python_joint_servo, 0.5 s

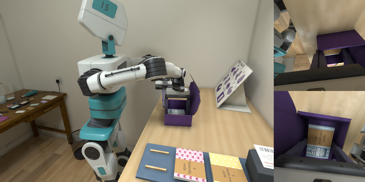R joints 106 9 -112 85 -72 72 -19, 466 -8 18, 0 0 -100, -100 1 0, 108. L joints 86 54 -93 118 -73 49 -35, 393 50 49, 0 -66 -75, 100 0 0, 3. Torso joints 390. Base. Camera 383 -880 498, -17 92 -35, 99 16 -4
right.servo_j([1.846, 0.160, -1.960, 1.486, -1.260, 1.265, -0.334])
right.gripper.move(0.108)
left.servo_j([1.494, 0.950, -1.624, 2.065, -1.270, 0.858, -0.617])
left.gripper.move(0.003)
torso.move(0.390)
base.move(0.000, 0.000, 0.000)

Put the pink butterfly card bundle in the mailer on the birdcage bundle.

right.servo_j([1.954, 0.189, -1.898, 1.484, -1.171, 1.370, -0.367])
left.servo_j([1.490, 0.950, -1.623, 2.062, -1.264, 0.857, -0.624])
left.gripper.move(0.000)
